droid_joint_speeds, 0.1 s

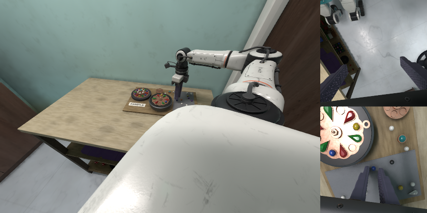R joints 81 104 -88 94 -88 83 -8, 283 -620 48, 0 0 -100, -5 -100 0, 21. L joints -23 147 49 66 136 -115 23, 417 308 455, 0 0 -100, 0 100 0, 128. Torso joints 326. Base. Head -61 43. Camera 110 -72 481, 36 -64 -68, -87 -49 0

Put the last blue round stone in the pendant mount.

[-0.07, -0.02, -0.11, -0.04, 0.01, -0.18, -0.03, 0.83, 0.00, 0.01, 0.00, -0.01, 0.00, 0.00, 0.00, 0.00, 0.000, 0.000, 0.000, 0.00, 0.00, 0.00]
